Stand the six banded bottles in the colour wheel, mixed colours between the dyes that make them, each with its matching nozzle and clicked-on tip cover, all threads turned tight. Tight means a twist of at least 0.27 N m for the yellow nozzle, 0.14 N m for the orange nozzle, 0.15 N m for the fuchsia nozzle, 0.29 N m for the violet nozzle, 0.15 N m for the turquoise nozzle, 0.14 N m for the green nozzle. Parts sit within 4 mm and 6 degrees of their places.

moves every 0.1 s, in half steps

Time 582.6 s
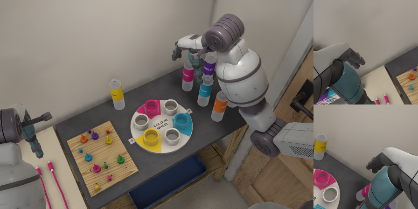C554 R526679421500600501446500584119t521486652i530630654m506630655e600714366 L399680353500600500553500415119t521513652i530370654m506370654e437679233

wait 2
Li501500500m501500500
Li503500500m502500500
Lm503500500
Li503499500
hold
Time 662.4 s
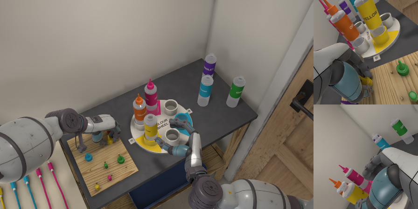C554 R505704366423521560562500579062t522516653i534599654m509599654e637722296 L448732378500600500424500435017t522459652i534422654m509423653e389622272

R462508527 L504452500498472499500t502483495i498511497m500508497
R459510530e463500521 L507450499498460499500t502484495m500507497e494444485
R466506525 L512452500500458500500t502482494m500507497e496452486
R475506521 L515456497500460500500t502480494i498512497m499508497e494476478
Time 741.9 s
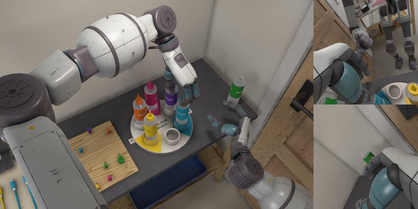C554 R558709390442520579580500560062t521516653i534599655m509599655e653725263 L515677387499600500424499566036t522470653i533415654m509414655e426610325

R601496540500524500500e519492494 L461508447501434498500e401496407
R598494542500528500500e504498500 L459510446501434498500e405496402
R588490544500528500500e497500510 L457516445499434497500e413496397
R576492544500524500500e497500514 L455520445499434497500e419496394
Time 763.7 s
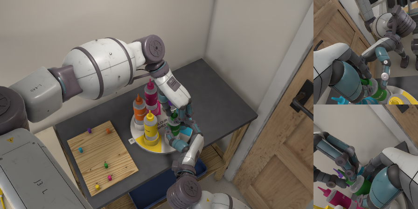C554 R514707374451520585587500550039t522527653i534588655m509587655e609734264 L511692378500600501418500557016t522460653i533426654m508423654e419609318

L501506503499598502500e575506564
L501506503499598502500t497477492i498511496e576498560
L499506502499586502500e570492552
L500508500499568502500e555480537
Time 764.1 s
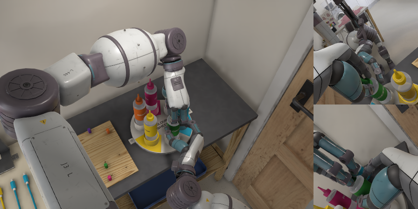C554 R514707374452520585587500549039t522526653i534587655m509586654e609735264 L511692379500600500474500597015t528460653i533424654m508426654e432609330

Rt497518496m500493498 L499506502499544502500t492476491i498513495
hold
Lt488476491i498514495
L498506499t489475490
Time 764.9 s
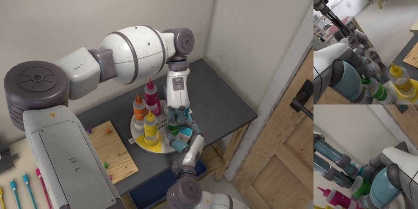C554 R514707373452520585587500549037t520527653i534585654m509584654e609734264 L511692379500600500490500599015t526460653i533425654m508425654e437607333

Rt501520496i499491499m500495499 L500506500500524500500
L501506498500528500500
L501506498500526500500t487475490e516494509
Rt501517496i499492498 L501506498500518500500
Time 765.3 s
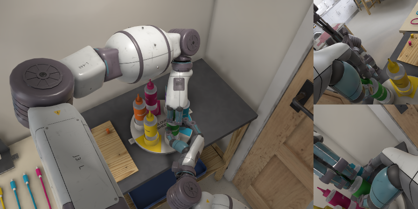C554 R514707373452520585587500549036t520528653i534585654m509583653e609734263 L511692379500600501505499600015t526461653i533425654m508426654e440607334

Rt501515497i499494498m499497500 L501506498500512500500
Rt501512498i499495499m500499501
Rt501510498i499496500m500500501
Rt501511498
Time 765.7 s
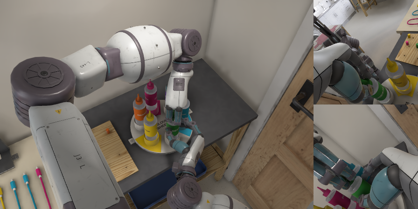C554 R514707373452520585587500549035t520528653i534585654m509584654e609734263 L511692379499600501508499600015t525461653i533426654m508425654e440606334

Lt487475490i499512496m501509496
Rt502519496i499492498m499495499
Rt503524494i499489497m499493498
L501506498498508499500
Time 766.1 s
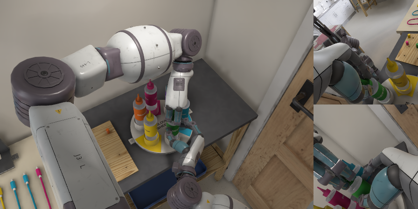C554 R514707373452520585587500549034t520529653i533584654m509583654e609734263 L511692379499600501508499600015t524461653i534426654m508425654e440606334

Rt503527493i499487497m500490497 L501506498498514499500
L504506497498524499500
L504506497500530500500i498510496
L501506498500532500500e518492510
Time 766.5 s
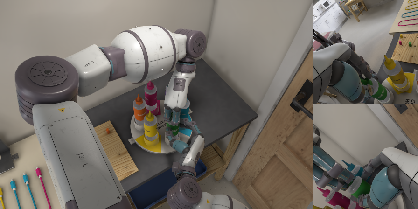C554 R515707373452520585587500549034t520529653i534583654m509582654e609734263 L511692379500600501522499597015t525461653i534426654m508425654e442606335

Rt502524494i499490498m500493498 L501506498499526502500
Rt502523494i499491498 L501506498499518502500
Rt502522495m500494499 Lt487473489i498511496
Rt502521495i499492499 L502506496498506499500
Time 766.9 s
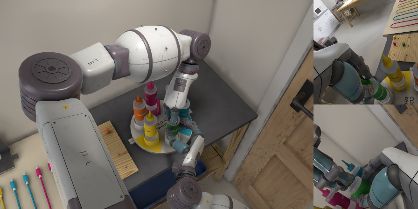C554 R515707373452520585587500549033t520528653i534583654m509582654e609734263 L511692379499600501530499595015t526461653i534426654m508425654e444605336

Rm499495499
Rt502520496i499493499 Li498512496
Rt501513497i500495499m500497499 Lt494483495i499508498m500506498
Rt500503500i500499500m500499500 Lt498496499i500502500m500502500
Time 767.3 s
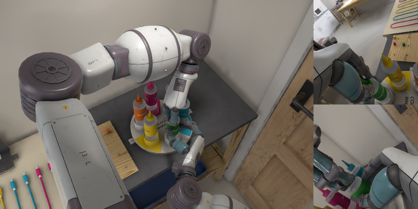C554 R515707373452520585587500549034t520528653i534583654m509582654e609734263 L511692379499600501531500595016t527461653i534426654m508426654e444605336

Rt500499500i500501500m501500500 Lt499500500i500499500m500499500
Rm500501500 Lt498500500
Ri500501500m500502500 Lt497500499i500499499m500497500
Rt500500499i500501500m500502500 L502506501t497500500i500499500m500498500
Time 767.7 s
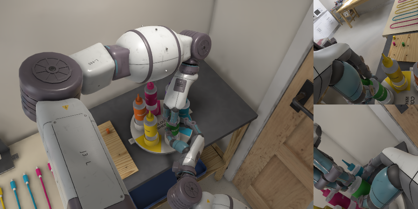C554 R514707373452520585587500549038t520526653i534585654m509583654e609734263 L511692379499600500532500595019t528464653i534425654m508424654e444605336

Rt500497500i500503500m500504500 Lt497503500i500496500m500496500
Rt501493500i500508500m500511500 Lt495507500i500492501m500492501
Rt501490500i500513500m500516500 Lt493507500i500492501
Rt501491500i500512500 Lt495504500m501495501
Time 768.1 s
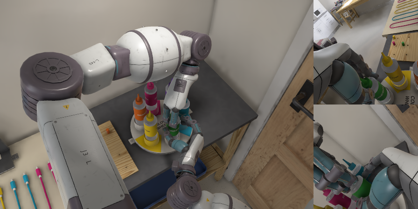C554 R514707374451521585587500550058t521518653i534596654m509597654e609734264 L511693379499600500532500595034t522470653i534416655m508416655e444605336

Rt500496500i500506500m500506500 Lt498500500i500497500
hold
Rt500501500m500499500 Lm500499500
hold
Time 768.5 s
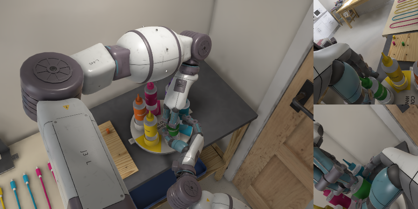C554 R514707374451521585587500550063t521516653i534599654m509600654e609734264 L511693379499600500532500595035t521470653i534415654m509415655e444605336

L500498500
L500484500
R503498499 L500468500500496500500
R508492493500494500500 L498448499500488500500e490474492
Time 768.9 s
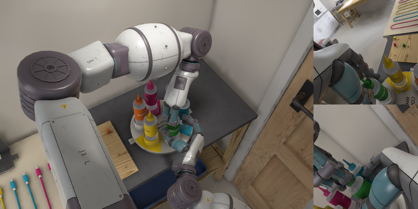C554 R514707374451520585587500550063t521516653i534599654m509599654e609734264 L511690379499600500532500595035t521470653i534414654m509414655e443604336

R517486486500486500500 L494440499500474500500e481468485
R527476476500478500500 L487438499500454500500e467472477
R534470471500474500500 L478442499500438500500e452478467
R528476474500476500500 L464450494498432499500e439484457
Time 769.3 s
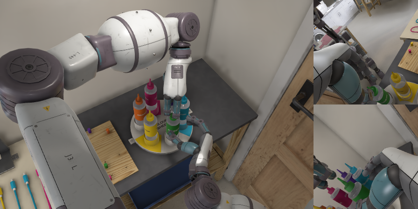C554 R519702369439521576578500563063t521516653i534599654m509599654e622734264 L508676379499600501497499600035t521470653i534414654m509414655e437598332

R518480485502484501500 L452454492498432499500e428482444
R507492492500492500500 L440468485498436499500e421490436
L437478481498442499500e422498434
L450488484498458499500e440500447
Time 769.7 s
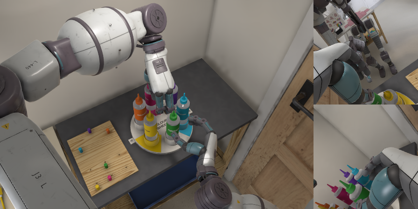C554 R520700367435521573574500567063t521516653i534599654m509599654e630732265 L497670376499600500456500590035t521470653i534414654m509414655e423596320

L469496490500472500500e464500466
hold
L500500500500496500500
hold
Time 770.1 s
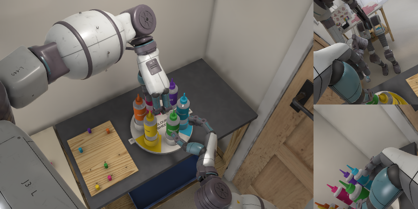C554 R520700367435521573574500567063t521516653i534599654m509599654e630732264 L494670375499600500448499586035t521470653i534414654m509414655e418595315

hold
hold
hold
Li500499500
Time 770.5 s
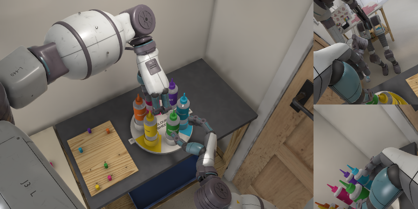C554 R520700367435521573575500567063t521516653i534599654m509599654e629732265 L494670375499600500448500586035t521470653i534414654m509414655e418596315

Lt500507501i499491502m499506496
Lt500521503i496476503m498522479
Lt500534501i492466500m499530457
Lt500535498i492469497m501523447
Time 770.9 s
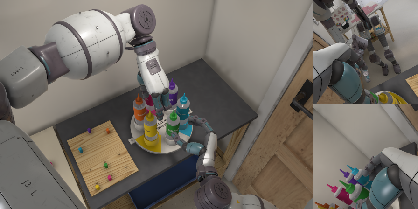C554 R520700367435521573575500567063t521516653i534599654m509599654e629732265 L494670375499600500448500586062t521496656i528385657m507442622e418596315

Lt500525496i492479496m501507466
Lm501502485
Lm500500494
Li499500500
